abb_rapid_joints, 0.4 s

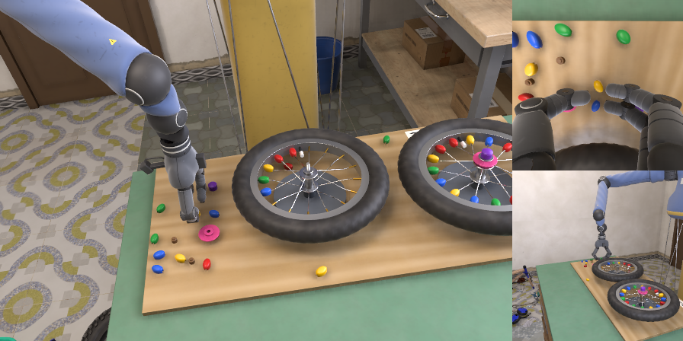R joints 80 54 -119 106 -55 -15 -31, 615 -376 46, 0 0 -100, -98 18 0, 21, tips 0 -23 159, 15 22 160, -15 21 160. Torso joints 878. Camera 1359 -313 789, -74 9 -67, 22 97 -11
MoveAbsJ [80.5,54.0,-119.2,106.2,-55.4,-15.2,-30.7], vmax, fine, tool0;
g_MoveTo 21.5;
Set_thumb [0.0,-22.7,158.7];
Set_index [15.2,21.5,159.7];
Set_middle [-15.2,21.1,160.2];
Set_torso [878.2];

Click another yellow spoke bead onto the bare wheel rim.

MoveAbsJ [82.9,53.4,-122.7,106.2,-53.5,-14.6,-54.1], vmax, fine, tool0;
Set_thumb [0.0,-22.4,158.6];
Set_index [15.2,21.6,159.6];
Set_middle [-15.2,21.5,159.5];
Set_torso [877.2];
